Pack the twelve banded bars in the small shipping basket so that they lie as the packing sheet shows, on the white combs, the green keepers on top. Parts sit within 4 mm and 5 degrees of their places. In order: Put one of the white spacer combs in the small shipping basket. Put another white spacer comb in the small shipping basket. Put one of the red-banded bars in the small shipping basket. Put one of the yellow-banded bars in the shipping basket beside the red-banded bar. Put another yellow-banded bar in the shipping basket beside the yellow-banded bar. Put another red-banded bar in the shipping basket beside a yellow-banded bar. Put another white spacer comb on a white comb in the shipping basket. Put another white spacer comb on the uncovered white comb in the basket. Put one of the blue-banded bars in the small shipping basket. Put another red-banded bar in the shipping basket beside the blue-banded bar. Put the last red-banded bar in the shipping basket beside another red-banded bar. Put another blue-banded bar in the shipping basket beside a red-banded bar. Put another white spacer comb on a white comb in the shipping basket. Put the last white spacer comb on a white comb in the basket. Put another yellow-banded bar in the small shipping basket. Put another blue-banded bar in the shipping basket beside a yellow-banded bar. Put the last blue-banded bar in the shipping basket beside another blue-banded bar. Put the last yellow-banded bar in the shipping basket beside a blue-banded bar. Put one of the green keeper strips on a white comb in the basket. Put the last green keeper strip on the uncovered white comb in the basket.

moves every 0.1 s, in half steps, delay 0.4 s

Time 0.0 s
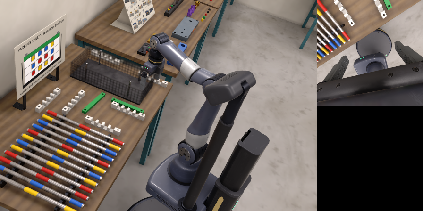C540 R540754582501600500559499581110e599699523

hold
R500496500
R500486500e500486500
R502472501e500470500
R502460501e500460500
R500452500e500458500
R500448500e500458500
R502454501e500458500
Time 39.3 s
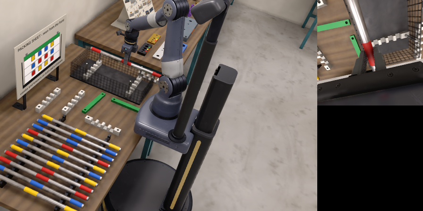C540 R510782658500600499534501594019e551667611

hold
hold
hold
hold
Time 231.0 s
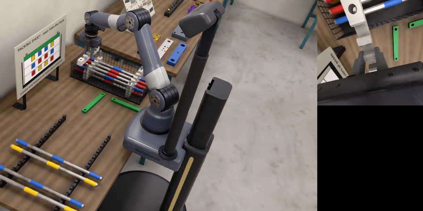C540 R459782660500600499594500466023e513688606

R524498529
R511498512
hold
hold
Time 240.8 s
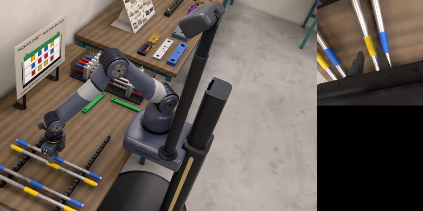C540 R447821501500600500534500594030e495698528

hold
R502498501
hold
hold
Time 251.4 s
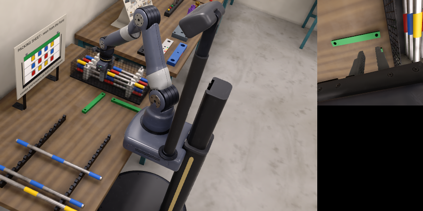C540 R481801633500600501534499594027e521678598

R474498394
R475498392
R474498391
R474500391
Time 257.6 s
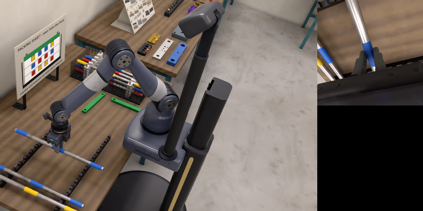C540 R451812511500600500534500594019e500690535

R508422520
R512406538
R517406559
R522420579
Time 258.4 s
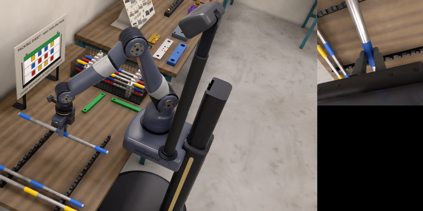C540 R454792520500600500534500594019e511679543

R533482609
R532488611
R532492611
R535492610
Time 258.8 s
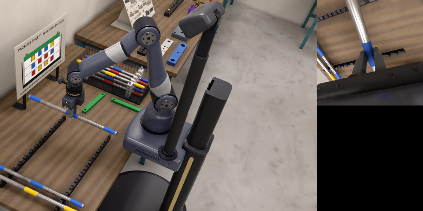C540 R460784542500600500534500594019e522671555

R539494608
R542494608
R545494607
R545494607
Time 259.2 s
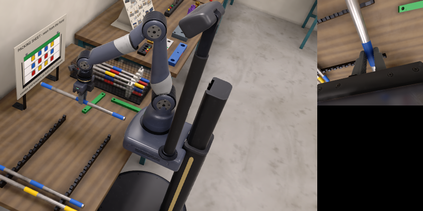C540 R467782566500600500534500594019e529668563

R547494607
R547494607
R547494604
R550494603
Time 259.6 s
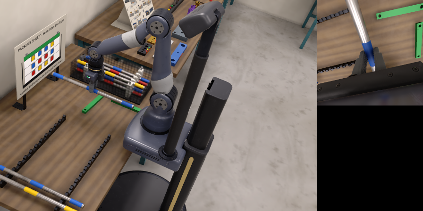C540 R476782588500600499534500594019e534667570

R551494604
R552496603
R552496603
R552494603
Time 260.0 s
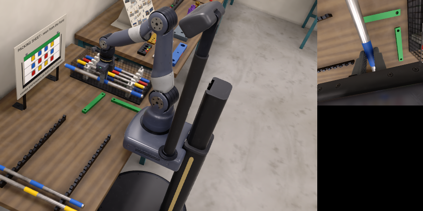C540 R485782610500600499534500594019e537667576

R552494603
R554496601
R555496602
R555494600
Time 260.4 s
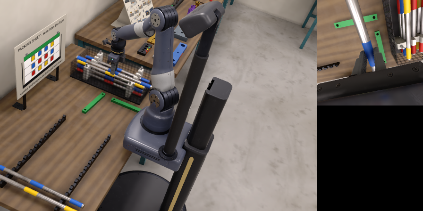C540 R497782632500600499534501594019e538668584

R551494594
R546496584
R535496561502500501500
R521494537
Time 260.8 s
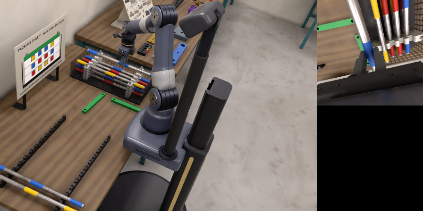C540 R508782654500600499534501594019e539671595

R510492517
hold
R500494500
hold
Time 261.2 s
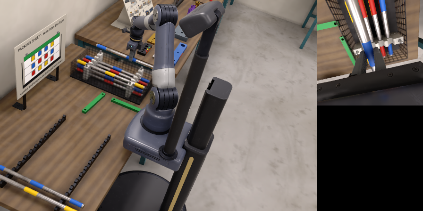C540 R517783670500600499534501594019e541675605

hold
hold
R501492496
R499492494
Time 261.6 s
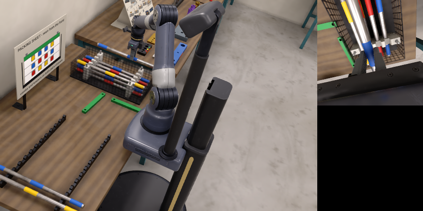C540 R517782671500600500534500594019e541676606

hold
hold
R501494498
hold
R493496500
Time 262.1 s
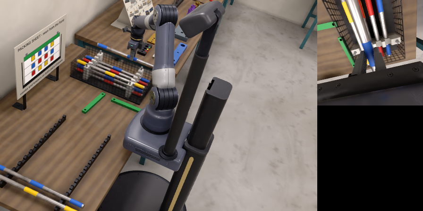C540 R517782671500600500534500594019e541676606

R480498503
R459504510
R435514516
R419528519
R419542519
R435554516502500501500
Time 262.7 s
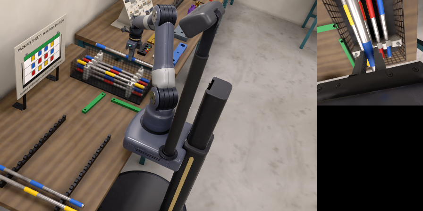C540 R514783672500600500534500594019e540677607

R457564509
R478562504
R493556500
R501548498
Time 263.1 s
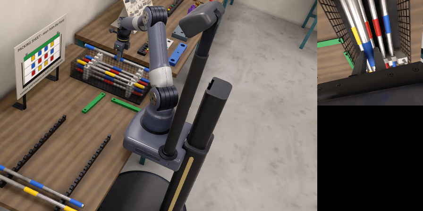C540 R497792676500600500534500594019e531684614

R504544498
R504536498
R502526497
R501512498
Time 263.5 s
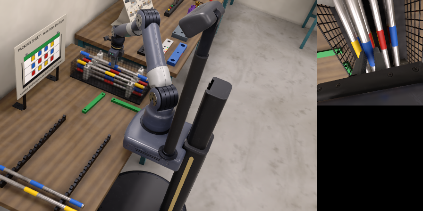C540 R492807677500600500534500594019e525692621

hold
hold
R501502498500500500514
R501502498500500500508
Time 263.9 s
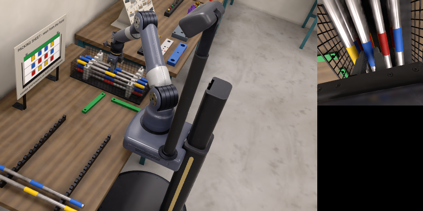C540 R493815677500600500534500594019e523697625

hold
hold
hold
hold
R501480498
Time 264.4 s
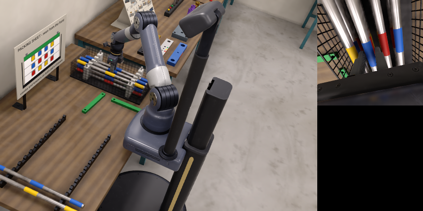C540 R493815677500600500534500594027e522698625

R501460496
R496448478
R489448453
R480458425
R475470404
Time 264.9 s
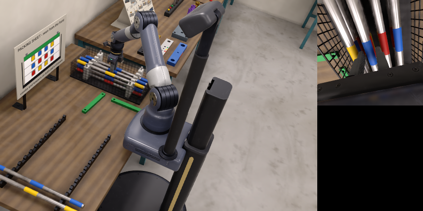C540 R493813677500600500534500594027e523697625

R473478396
R472484394
R471488392
R473492393
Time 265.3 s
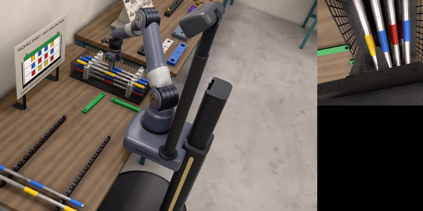C540 R489803665500600500534500594027e524688616

R473494393
R473496393
R472496394
R472498394
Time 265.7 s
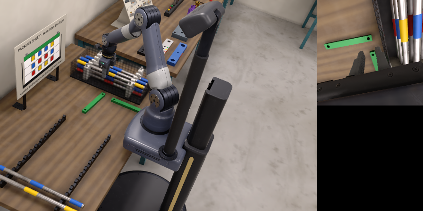C540 R483800642500600501534499594027e522680602

R471498392
R471498392
R473500393
R472500394
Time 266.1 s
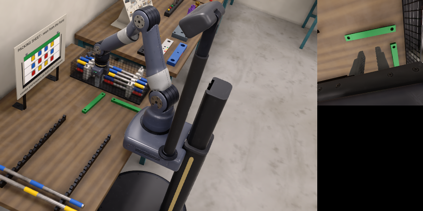C540 R477800619500600501534499594027e521676590

R470498393
R472498394497500500500
R471500392
R471500392
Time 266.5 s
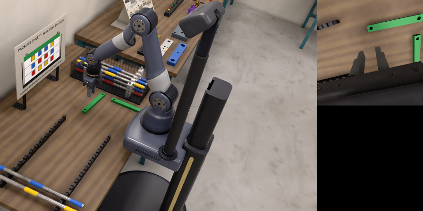C540 R471800595500600501534499594027e518674579

R470500393
R472498394
R471498392
R471500392
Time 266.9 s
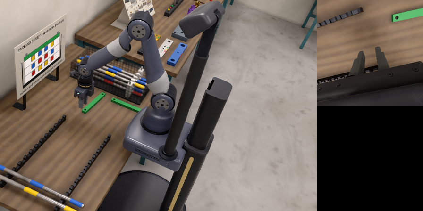C540 R465800572500600501534499594027e516674569

R472500394
R470500393
R472500394
R472498394
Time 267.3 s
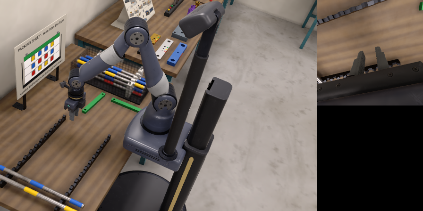C540 R458799549500600501534499594027e512676558

R473498393
R473500393
R473500396
R473498396
